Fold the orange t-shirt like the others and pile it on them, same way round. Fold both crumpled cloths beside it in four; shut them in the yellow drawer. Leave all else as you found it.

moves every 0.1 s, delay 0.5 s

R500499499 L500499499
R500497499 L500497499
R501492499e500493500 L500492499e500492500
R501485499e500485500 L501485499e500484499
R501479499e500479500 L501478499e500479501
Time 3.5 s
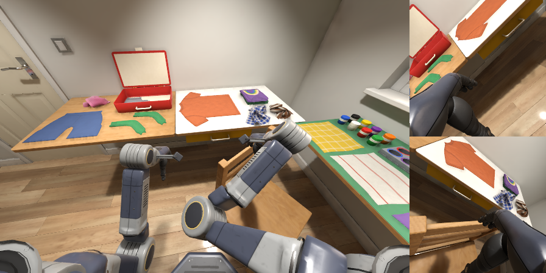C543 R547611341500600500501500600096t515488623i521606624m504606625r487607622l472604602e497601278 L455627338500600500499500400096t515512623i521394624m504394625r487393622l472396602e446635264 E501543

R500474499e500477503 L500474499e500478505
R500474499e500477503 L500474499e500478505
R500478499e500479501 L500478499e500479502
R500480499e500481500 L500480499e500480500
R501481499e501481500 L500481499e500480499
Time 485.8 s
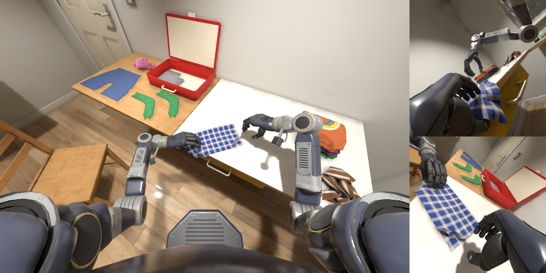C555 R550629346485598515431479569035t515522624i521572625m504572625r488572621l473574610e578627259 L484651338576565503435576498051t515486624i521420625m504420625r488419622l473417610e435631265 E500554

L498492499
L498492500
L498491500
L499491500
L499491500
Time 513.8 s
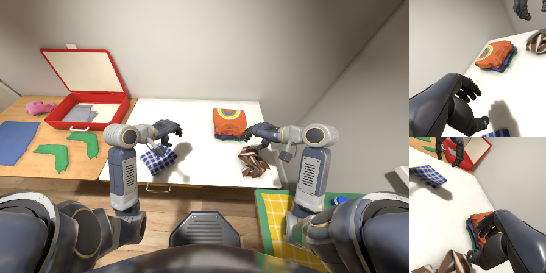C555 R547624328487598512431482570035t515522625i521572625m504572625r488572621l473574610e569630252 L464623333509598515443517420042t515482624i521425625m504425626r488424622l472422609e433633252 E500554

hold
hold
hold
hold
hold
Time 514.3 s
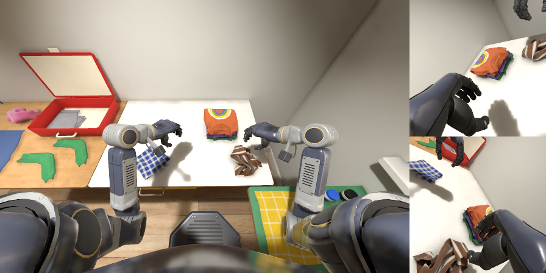C555 R547623328487598512430483570035t515522625i521572625m504572625r488572621l473574610e572630251 L464623333510598515443518420042t515482624i521425625m504425626r488424622l472422609e436633254 E500554

R497507490501495502500t500503500i500497500m500497500r500497500l500497500
R495515481503490504500t500507499m500498500
R494518478503489505500t500503500m500497500l500498500
R495518479503489504500t500507499i500497500l500499500
R495518481503488504500t500498500i500499500
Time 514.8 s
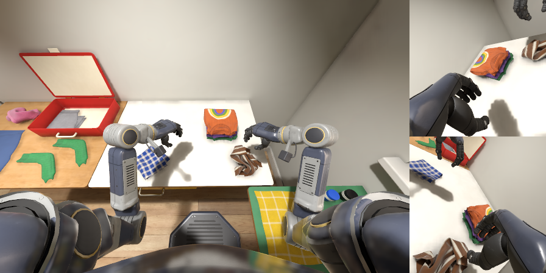C555 R547624328487598512430483570035t515522625i521572625m504572625r488572621l473574610e572630251 L464623333510598515443518420042t515482624i521425625m504425626r488424622l472422609e436633254 E500554

R495517483503488505500t500498500
R495517484503489505500
R496517486503489504500
R496517488503488504500
R497517490502489504500
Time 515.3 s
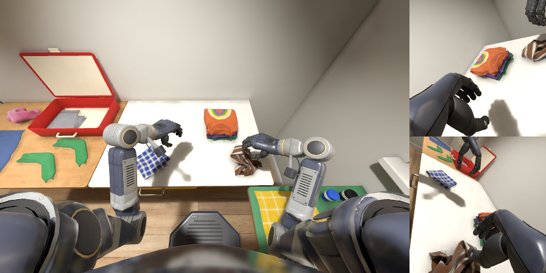C555 R545631320479597514422475557027t515527624i521568625m504569625r488569621l473572610e560634243 L464623333510598515443518420042t515482624i521425625m504425626r488424622l472422609e436633254 E500554

R497517491501494503500
R496516492
R495516493
R496516494500500499500
R497516494
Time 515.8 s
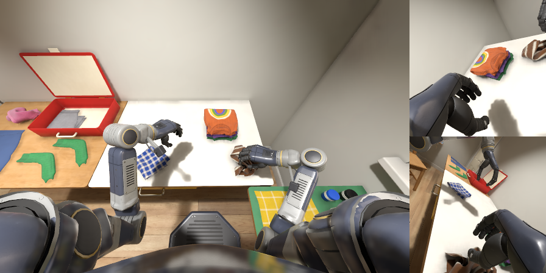C555 R542641312467593514414464535028t515525624i521568625m504568625r488569621l473571610e549634240 L464623333510598515443518420042t515482624i521425625m504425626r488424622l472422609e436633254 E500554

R497516495
R497515497
R497514498
R498509498
hold
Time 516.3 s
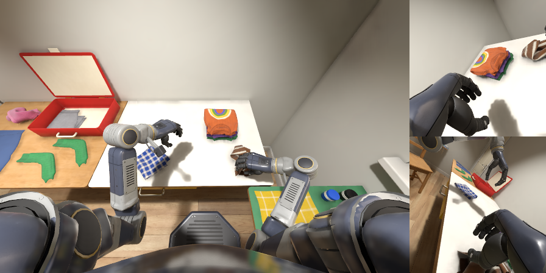C555 R540651308465593513413463532028t515525624i521568625m504568625r488569621l473571610e541634238 L465623333510598515443518420042t515482624i521425625m504425626r488424622l472422609e436633254 E500554

hold
hold
R499504501
R498508502
R498508502
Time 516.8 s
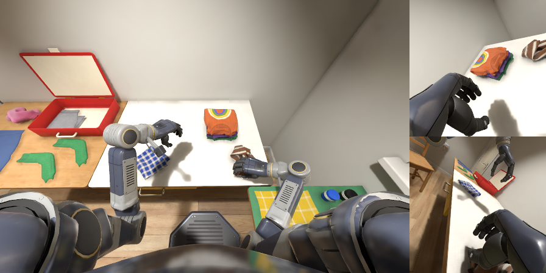C555 R538658307465593513413463532028t515525624i521568625m504568625r488569621l473571610e536633237 L465623333510598515443518420042t515482624i521425625m504425626r488424622l472422609e436633254 E500554

R499505503
R499503504
R498501505
R498500506
R498500507
R499500508
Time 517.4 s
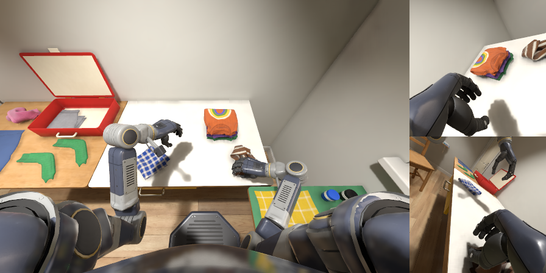C555 R538661308465593513413463532028t515525624i521568625m504568625r488569621l473571610e536633236 L464623333510598515443518420042t515482624i521425625m504425626r488424622l472422609e436633254 E500554

R499499508
R499499504
hold
hold
R501500499t500504500i500495500m500495500r500495500l500495500
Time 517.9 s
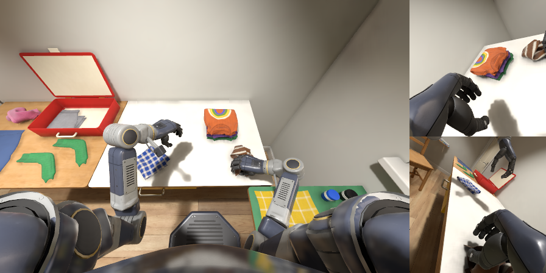C555 R537661312465593513413463532028t515525624i521568625m504568625r488569621l473571610e540633237 L464623333510598515443518420042t515482624i521425625m504425626r488424622l472422609e436633254 E500554

R502501499
R503501499t500504500i500495500m500495500r500495500l500495500
R503501498t500504500i500495500m500495500r500495500l500494500
R503501498t500504500i500495500m500495500r500495500l500494500
R502502498i500495500m500495500r500495500l500494500
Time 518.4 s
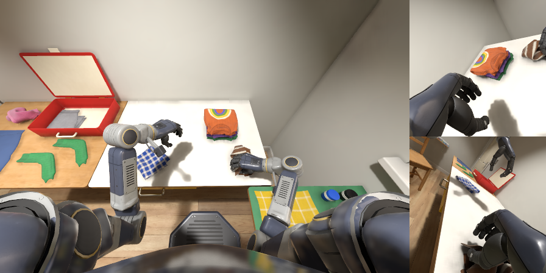C555 R537661314465593513413463532028t515525624i521568625m504568625r488569621l473571610e542634237 L464623333510598515443518420042t515482624i521425625m504425626r488424622l472422609e436633254 E500554

R502501498t500504500i500495500m500495500r500495500l500494500
R502501498t500504500i500495500m500495500r500495500l500494500
Rt500504500i500495500m500495500r500495500l500494500
R501500499t500504500i500494500m500495500r500495500l500494499
Rt500504500i500494500m500495500r500495500l500494499
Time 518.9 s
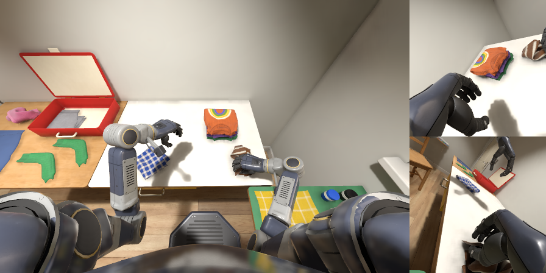C555 R538662313465593513413463532014t515531624i521560625m504561625r488562622l472563610e542634238 L464623333510598515443518420042t515482624i521425625m504425626r488424622l472422609e436633254 E500554

Rt499504500i500494499m500495500r500495500l500495500
Rt500505500m500494500r500495500
Rt500507500i500495499r500496500
Rt500508499
Rt501512496i499493497m500496497
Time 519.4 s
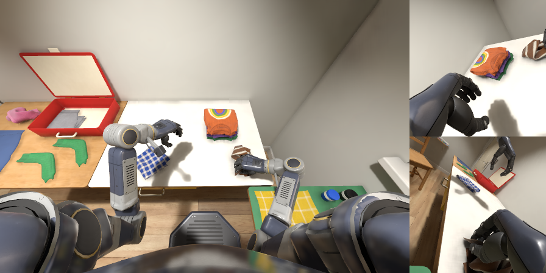C555 R539663313465593513413463532002t516537624i521553626m504553626r488554622l472554610e542634238 L464623333510598515443518420042t515482624i521425625m504425626r488424622l472422609e436633254 E500554

Rt503527489i498486494m501492495
Rt505539480i497480490m501488493
Rt506542477i497479489m502488493
hold
R499498499t506539478
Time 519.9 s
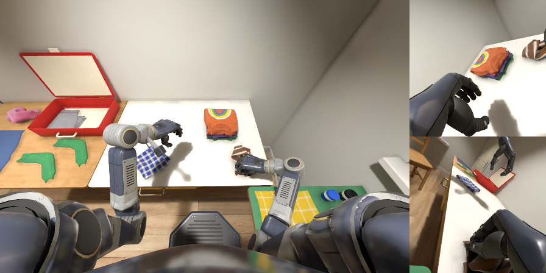C555 R539663313465593513413463532000t514537626i522550625m504549627r488547622l472549610e542634238 L464623333510598515443518420042t515482624i521425625m504425626r488424622l472422609e436633254 E500554

R499496498
R498495497t507537479
R497494498
R497493499
R497492499
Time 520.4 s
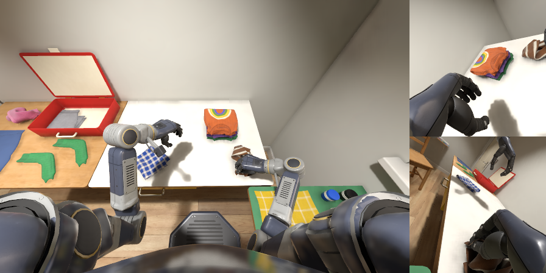C555 R539663313465593513413463532000t513542624i522548625m502549626r488547622l472549610e542634238 L464623333510598515443518420042t515482624i521425625m504425626r488424622l472422609e436633254 E500554

R496491499
R496490500
R495489500
R495489500
R494488501
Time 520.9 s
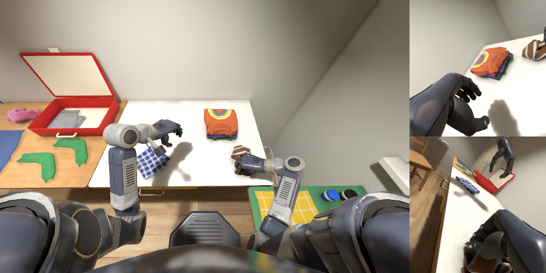C555 R538660312465593513413463532000t513542624i522547625m502549626r488547622l472549610e541634237 L464623333510598515443518420042t515482624i521425625m504425626r488424622l472422609e436633254 E500554

R493487501
R493485502
R492484502
R493487501
R497494500
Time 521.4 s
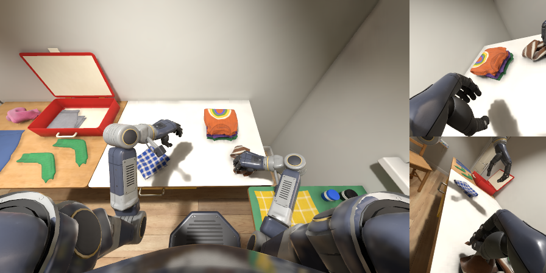C555 R535654313465593513413463532000t513542624i522547625m502549626r488547622l472549610e542634237 L464623333510598515443518420042t515482624i521425625m504425626r488424622l472422609e436633254 E500554

hold
hold
hold
R497491502500500501500 L497500501497499496500t500502501i500498501m500497500r500497500l500498500
R493483505501499502500 L494500502495498492500
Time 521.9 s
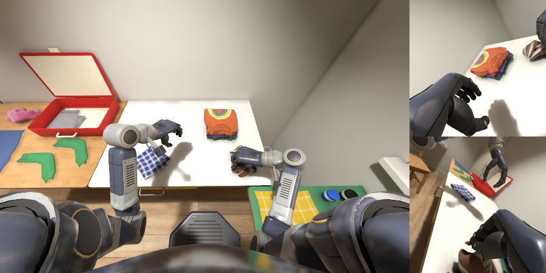C555 R531647314465593513413463532000t513542624i522547625m502549626r488547622l472549610e544634238 L464623333510598515443518420042t515482624i521425625m504425626r488424622l472422609e436633254 E500554

R492480506 L493500503494497491500t500502500i500498500l500498500
R492480506501499502500 L493500502493497490500
R492480506 L494500502493497490500
R492481505501499502500e522499507 L494501502494497491500
R492481506501499502500e523498508 L494501502494497491500
R493481506500499502500 L495501502493497491500
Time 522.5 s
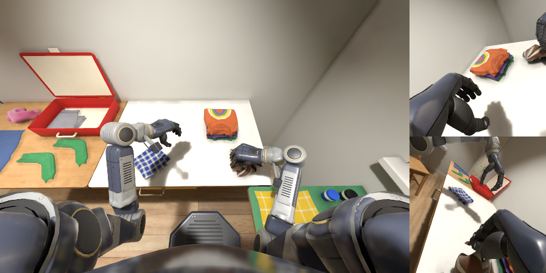C555 R529642316464592513413461531000t513542624i522547625m502549626r488547622l472549610e547634239 L463624334517598510446518418046t515484625i521423626m504422626r488422622l472421609e436633255 E500554

R492480506501499502500 L495501502493497491500
R493481506501500502500 L495501502494498491500
R493481506501499503500 L496501502495498491500
R493480506501499503500 L496502502495497491500
R493481507501499502500 L496502502495497492500
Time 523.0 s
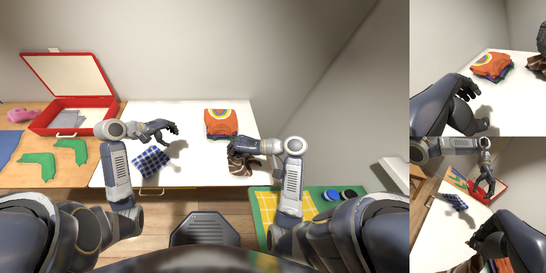C555 R525632320461591513414459529000t513542624i522547625m502549626r488547622l472549610e558634243 L460624335534594499454516413047t515484624i521422625m504422626r488422622l472420609e434632257 E500554

R492481507501499502500 L496502501496497492500
R492481507501499503500 L496502501496497492500
R493481507501499503500 L497503501495497492500
R493481507501499502500 L497502501495497491500
R493481507501499502500 L497502501496497491500
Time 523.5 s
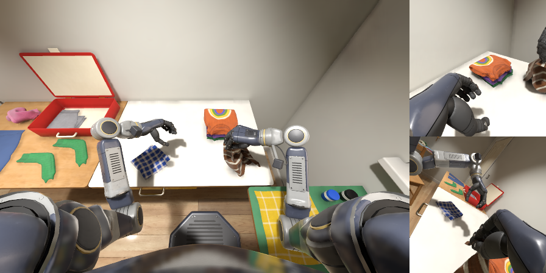C555 R521621323457589514415455527000t513542624i522547625m502549626r488547622l472549610e569632250 L459625336550586491461513409047t515484624i521422625m504422626r488422622l472420609e433632258 E500554

R493481506501499503500 L497503501496498492500
R493481506501499503500i497481490 L497503501495498492500
R493481506501499502500e511490517 L498502501495497492500
R494481506501499502500 L499503501496497492500
R494481505501499502500 L499503501497497492500
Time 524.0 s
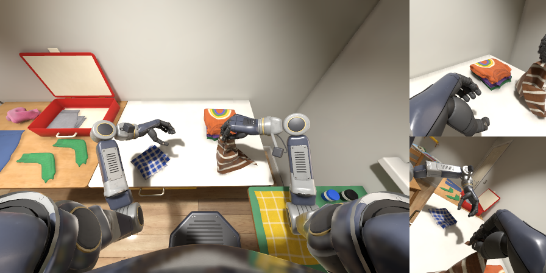C555 R516611328453587514416451524000t513542624i521547625m502549626r488547622l472549610e576628259 L457626337564576487468511406047t515484624i521422625m504422626r488422622l472420609e433632258 E500554

R494482505501499502500 L498502501497497492500
R494482506500498502500 L499502500497498492500
R494482506500498502500 L499503499497498492500
R494481505501498502500 L499503500497498492500
R495481504501498502500 L499502500497498492500
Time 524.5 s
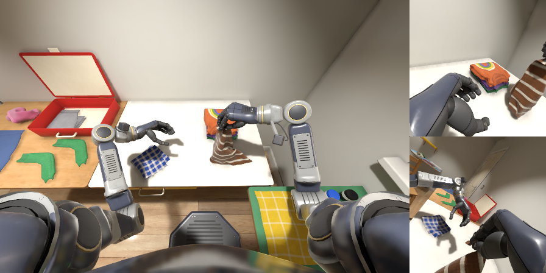C555 R513601331450585514418448522000t512543624i521547625m502549626r488547622l472549610e582622268 L457627338574565485473507404047t515484624i521422625m504422626r488422622l472420609e434632257 E500554

R495482504 L500502500497497493500
R494482505500499502500 L500503500497497493500
R494482504500498502500 L500503500497498492500
R495482504501498502500 L499503499496498492500
R496482504501498502500e503486514 L499502499497498492500
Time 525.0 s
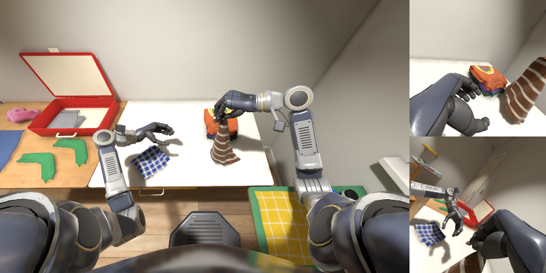C555 R509591335446583513419445519000t512543624i521547624m502549626r488547622l472549610e584616278 L457628339584552485479505402047t515484624i521422625m504422626r488422622l472420609e435633255 E500554

R496483503 L500502500497498493500
R497490502500499501500 L500501500498499495500
R499496500
hold
hold
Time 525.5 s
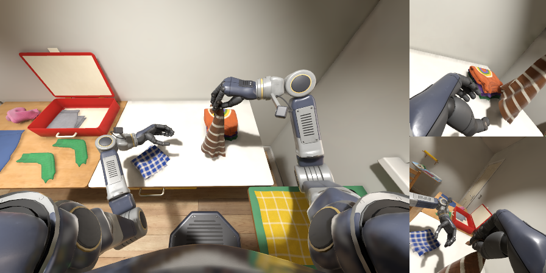C555 R506580338443581511420442515000t512543624i521547624m502549626r488547622l472549610e584610286 L457629339592536486484501401047t515484624i521422625m504422626r488422622l472420609e437633253 E500554

hold
hold
L501499499
hold
L501500499
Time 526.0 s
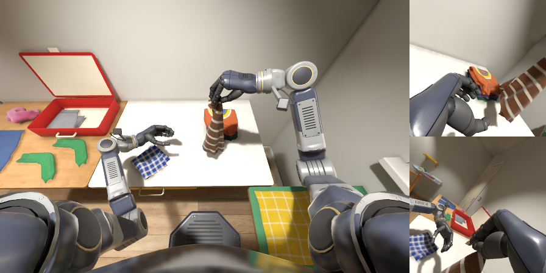C555 R505577339442581510420441514000t512543624i521547624m502549626r488547622l472549610e585607289 L457630339594530486486500401047t515484624i521422625m504422626r488422622l472420609e437633253 E500554

hold
hold
hold
hold
hold
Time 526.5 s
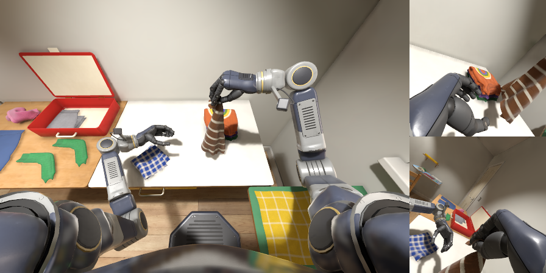C555 R505577339442581510421441514000t512543624i521547624m502549626r488547622l472549610e585607289 L457630339594530486486500401047t515484624i521422625m504422626r488422622l472420609e437633253 E500554

hold
hold
hold
hold
hold
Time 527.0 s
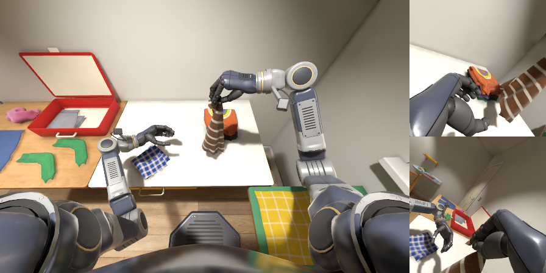C555 R505577339442581510421441514000t512543624i521547624m502549626r488547622l472549610e585607289 L457630339594530486486500401047t515484624i521422625m504422626r488422622l472420609e437633253 E500554

hold
hold
hold
hold
hold
